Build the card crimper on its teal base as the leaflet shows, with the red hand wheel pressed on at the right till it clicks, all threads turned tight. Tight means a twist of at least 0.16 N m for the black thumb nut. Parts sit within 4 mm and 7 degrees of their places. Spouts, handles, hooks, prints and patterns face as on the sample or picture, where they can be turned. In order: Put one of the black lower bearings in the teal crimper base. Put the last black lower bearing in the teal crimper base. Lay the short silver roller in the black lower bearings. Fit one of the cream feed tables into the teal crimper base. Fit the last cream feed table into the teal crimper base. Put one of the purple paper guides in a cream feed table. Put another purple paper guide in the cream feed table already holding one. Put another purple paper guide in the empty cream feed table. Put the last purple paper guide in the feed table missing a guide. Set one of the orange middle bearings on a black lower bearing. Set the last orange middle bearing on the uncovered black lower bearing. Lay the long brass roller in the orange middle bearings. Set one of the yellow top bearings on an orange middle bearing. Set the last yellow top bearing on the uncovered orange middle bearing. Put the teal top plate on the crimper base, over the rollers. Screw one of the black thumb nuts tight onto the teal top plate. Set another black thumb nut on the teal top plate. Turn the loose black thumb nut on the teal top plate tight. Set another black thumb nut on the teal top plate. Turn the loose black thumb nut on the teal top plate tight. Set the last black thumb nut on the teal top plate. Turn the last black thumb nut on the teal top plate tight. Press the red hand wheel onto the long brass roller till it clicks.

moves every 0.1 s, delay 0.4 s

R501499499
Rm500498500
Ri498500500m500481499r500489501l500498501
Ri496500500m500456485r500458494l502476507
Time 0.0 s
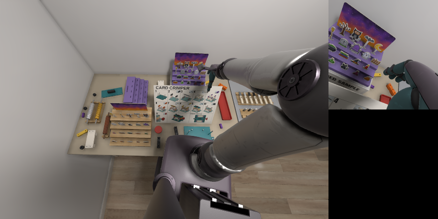C564 R561636359500600500520500598096t515488623i521606624m504606625r487607622l472604602e544525268

R500500499i495500500m502445462r502437467l506446496
Rm502459456r503449447l507439468
Ri498500500m502482469r502477457l505461455
Rl501489465
Rm500499494r500500496l500501484
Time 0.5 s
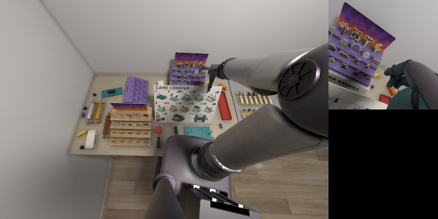C564 R561636359500600500520500598086t515488623i518605624m504572617r487577620l473589608e544525268

Rm500500495r500500498l500501494
Rr500500495l501500497 B499503501
Rr500500498 B495509503
Rr500500498 B490519506
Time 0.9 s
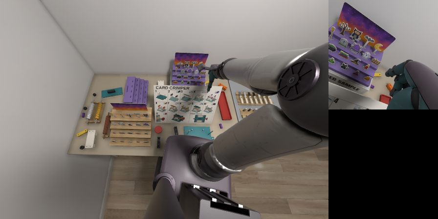C564 R561636359500600500520500598072t515488623i516605624m506543579r490540571l478538564e544525268

Rr500501499 B484529509
B480538511
B475545514
R499499499 B472551516
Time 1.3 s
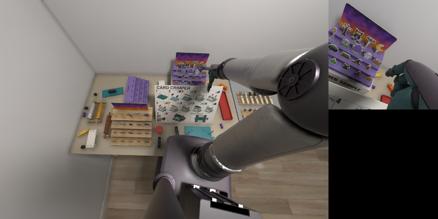C564 R561636359500600500520500598072t515488623i515605624m506544574r490540568l479539560e543525268

B469556518
B468559518
B467560519
B467561519
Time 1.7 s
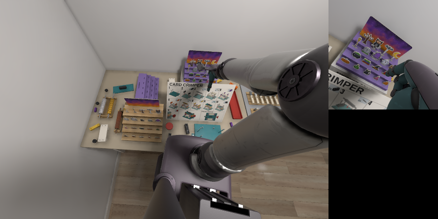C564 R561636359500600500520500598072t515488623i515605624m506544574r490540567l479539560e546525268

B467559519
B469557518
B472552516
B475546514
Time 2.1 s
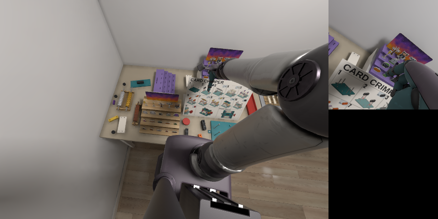C564 R561636359500600500520500598072t515488623i515605624m506544574r490540567l479539560e547525269

B479539512
B483531510
B488522507
B494512504
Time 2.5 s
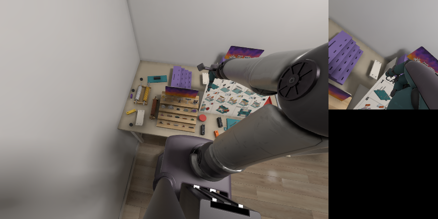C564 R562636359500600500520500598072t515488623i515605624m506544574r490540567l479539560e547525269

hold
hold
hold
hold
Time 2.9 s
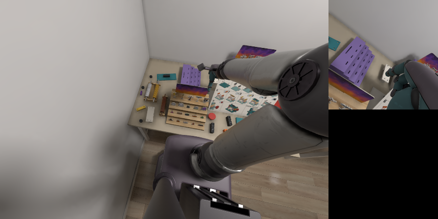C564 R562635359500600500520500598072t515488623i515605624m506544574r490540567l479539560e546525268

hold
hold
hold
hold
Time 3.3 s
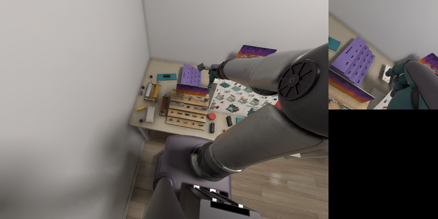C564 R561636359500600500520500598072t515488623i515605624m506544574r490540567l479539560e543525268

R501494498
R503489495500500501500t500505501i500495501
R510487484501500504500t500507502i500493502
R519489470501500507500t500522504i500478504m500500498r500500498l500501498
R527495458502500510500t500506500i500493500m501500500r500500499l500500499
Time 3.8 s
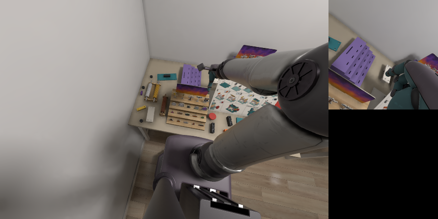C564 R561636359500600500520500598072t515488623i515605624m506544574r490540567l479539560e544525268

R531501451502500512500m500500501
R533510448503499513500t500495498r500500501l500500501
R534519447504499513500t500498499
R534529448504499513500
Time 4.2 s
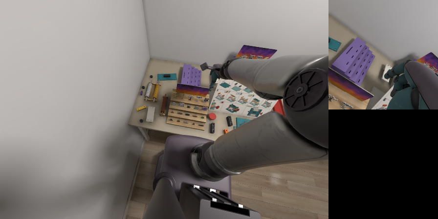C564 R564633354496600500520501598051t515501626i515591627m506544573r490540566l479539559e543524261

R532538451504500512500
R530546455503500511500
R528551458503500509500
R525556462502500508500
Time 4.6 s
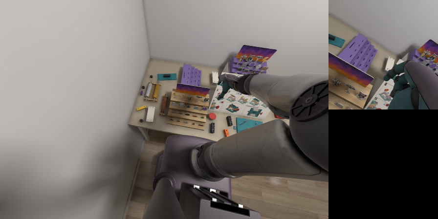C564 R572635341484599502520501598055t515499624i515594625m506544575r490540566l479539559e543524259

R522560466502500507500
R517565473502500506500
R513568479501500505500e580549545
R508570486e575557541
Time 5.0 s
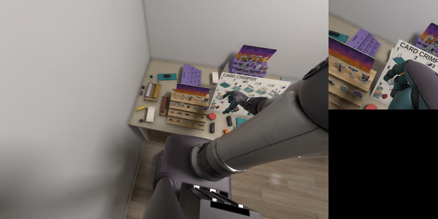C564 R581648326471596505520500598055t515499624i515594625m506544575r490540566l478539560e553526270

R504571491e568562537
R501569495
R500564497
R499552498
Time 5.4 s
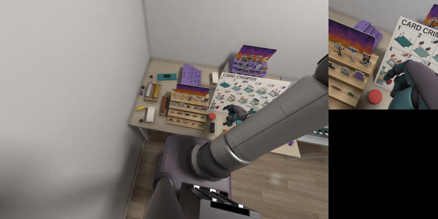C564 R587667317464593507520500598055t515499624i515594625m506544575r490540566l478539560e577536285

R499538498
R499523499
hold
hold
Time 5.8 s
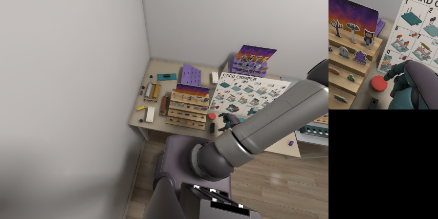C564 R588688315463593507520500598055t515499624i515594625m506544575r490540566l478539560e596555295

R499501499
hold
hold
hold
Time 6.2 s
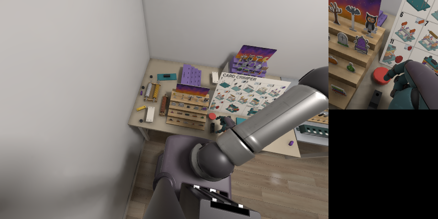C564 R588698315463593507520500598055t515499624i515594625m506544575r490540566l478539560e603565298

hold
R499499499
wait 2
R499503499t500498500i500502500
R498509499
R498520500t500499500
R497528501
R498532502
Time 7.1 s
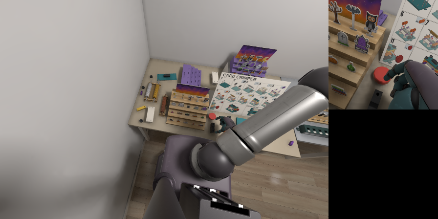C564 R588698315463593507520500598055t515499624i515594625m506544575r490540566l478539560e603566298

R498530502
R498525501
R499519500
hold
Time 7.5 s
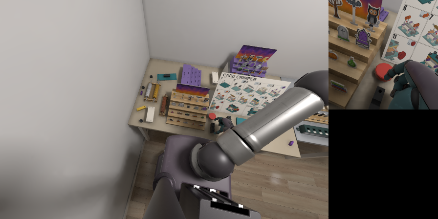C564 R587704315463593507520500598058t515497624i515596625m506544575r490540566l478539560e606570300

hold
hold
hold
R499500499
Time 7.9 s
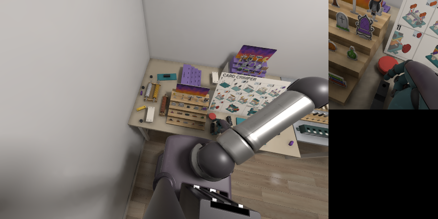C564 R587712316463593507520500598058t515497624i515596625m506544575r490540566l478539560e609579302

hold
Rt500506500i500493500
hold
Rt500506500i500493500
Rt500506500i500493500
Rt500506500i500493500
Rt500504500i500495500m500500499
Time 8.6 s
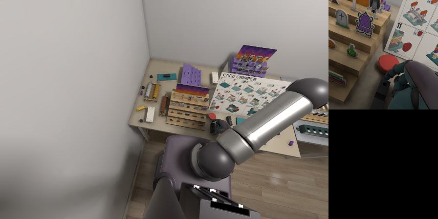C564 R587713316463593507520500598056t515499624i515594625m506544575r490540566l478539560e610581302

Rt500510500i500490500m500500497r500500497l500500498
Rt501517500i501484500l501500497
Rt501518500i501483500m500500497r500500497
Rt501519499i501482499m500500497r500500497l501501497
Rm500500497r500500497
Rm500500497r500500497l500500498
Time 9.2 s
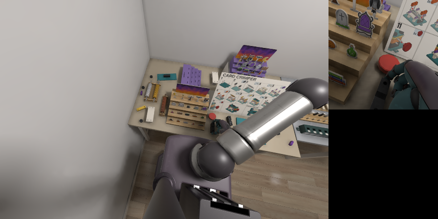C564 R587713316463593507520500598046t515504624i515587625m506544573r490540565l478539559e610581302

Rm500500497r500500497l500500498
hold
Rm500500497r500501497l500501498
R500499499
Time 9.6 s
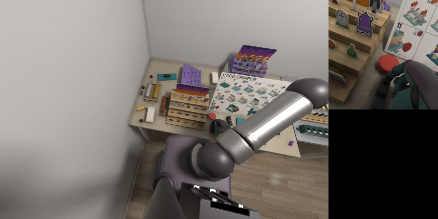C564 R587713316463593507520500598045t515505624i515587625m506544569r490540562l479540555e610581302

R500493499m500500497l500501498
R504486499m500501498r500501499
R518478499500500501500
R535472499499500501500
R551467498498500502500r499501499
